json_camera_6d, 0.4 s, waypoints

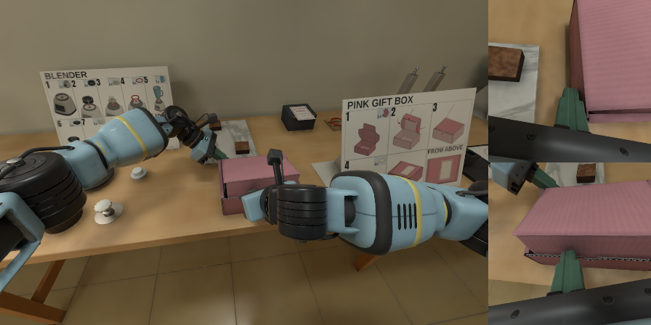R 24 80 478, -29 6 96, 92 -27 29, 0. L -54 -1 630, 71 54 46, -4 68 -73, 0. Base. Head 0 43. Camera 478, 0 -73 -68
{"right": {"position": [0.024, 0.080, 0.478], "rotation": [-0.271, -0.962, -0.026, 0.919, -0.267, 0.292], "gripper": 0.000}, "left": {"position": [-0.054, -0.001, 0.630], "rotation": [0.706, -0.498, -0.503, -0.040, 0.682, -0.731], "gripper": 0.000}, "base": [0.000, 0.000, 0.000], "head": [0.001, 0.747]}

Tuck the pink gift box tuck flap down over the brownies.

{"right": {"position": [0.024, 0.076, 0.460], "rotation": [-0.266, -0.964, -0.022, 0.921, -0.261, 0.290], "gripper": 0.000}, "left": {"position": [-0.053, -0.001, 0.630], "rotation": [0.707, -0.502, -0.498, -0.030, 0.682, -0.731], "gripper": 0.000}, "base": [0.000, 0.000, 0.001], "head": [-0.002, 0.747]}
